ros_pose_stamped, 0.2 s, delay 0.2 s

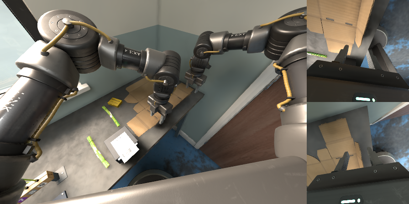R 589 -336 101, 8 -11 -99, -82 -58 0, 55. L 404 -72 103, -8 12 -99, -82 -57 0, 55. Base. Head -9 49. Camera 127 -12 555, 64 -10 -76, -15 -99 0
right_pose: {position: {x: 0.5890, y: -0.3360, z: 0.1010}, orientation: {x: 0.886, y: -0.458, z: 0.063, w: 0.031}}
right_gripper: {position: 0.0550}
left_pose: {position: {x: 0.4036, y: -0.0718, z: 0.1031}, orientation: {x: -0.885, y: 0.460, z: 0.064, w: 0.034}}
left_gripper: {position: 0.0548}
base: {forward: 0.0000, left: 0.0000, turn_left: 0.000}
head: {pan: -0.150, tilt: 0.862}

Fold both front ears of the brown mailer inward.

right_pose: {position: {x: 0.5885, y: -0.3373, z: 0.0644}, orientation: {x: 0.875, y: -0.471, z: 0.100, w: -0.052}}
right_gripper: {position: 0.0155}
left_pose: {position: {x: 0.4016, y: -0.0741, z: 0.0632}, orientation: {x: -0.889, y: 0.442, z: 0.019, w: 0.115}}
left_gripper: {position: 0.0161}
